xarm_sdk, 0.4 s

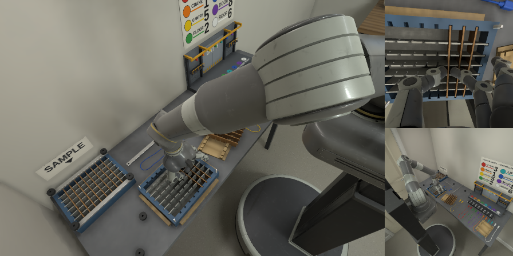R 458 320 849, -3 -10 -100, -6 -99 10, 7, tips 0 -17 175, 30 97 176, 0 13 177, -30 96 176. Base. Camera 165 565 1556, 43 -47 -77, -79 -61 -7
arm.set_servo_cartesian([458.5, 319.9, 848.7, 174.4, 1.1, -3.8])
arm.set_gripper_position(36)
arm.move_thumb(0.0, -16.6, 174.7)
arm.move_index(30.3, 97.1, 175.7)
arm.move_middle(0.0, 13.2, 177.0)
arm.move_ring(-30.3, 95.6, 176.2)
base.move(0.0, 0.0, 0.0)

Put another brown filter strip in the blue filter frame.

arm.set_servo_cartesian([458.5, 320.2, 854.0, 174.4, 1.1, -3.8])
arm.set_gripper_position(43)
arm.move_thumb(0.0, -17.0, 175.6)
arm.move_index(30.3, 125.1, 156.7)
arm.move_middle(0.0, 13.7, 177.2)
arm.move_ring(-30.3, 124.6, 157.2)
